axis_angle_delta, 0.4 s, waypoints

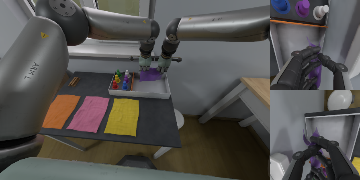R 697 -127 172, 38 -1 -93, -93 -2 -38, 0, tips 0 8 139, 23 -5 141, 0 20 146, -23 -9 142. L 698 -11 170, 37 0 -93, 93 1 37, 0, tips 0 16 143, 23 5 141, 0 0 145, -23 11 141. Base. Head 5 48. Camera 134 6 569, 66 6 -75, 9 -100 0

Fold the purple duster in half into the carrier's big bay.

right position: 3.0 -0.1 -2.2; rotation: 0.09 -1.00 -0.03 1.8; thumb: 0.0 1.1 -0.8; index: 0.0 0.0 0.0; middle: 0.0 -1.5 -0.5; ring: 0.0 -0.3 -0.2
left position: 3.0 -0.1 -2.2; rotation: -0.16 -0.99 -0.02 2.1; thumb: 0.0 -1.9 -0.9; index: 0.0 -0.1 0.0; middle: 0.0 1.2 -0.5; ring: 0.0 0.2 -0.1
base: 0.0 0.1 0.0
head: -0.3 -0.1
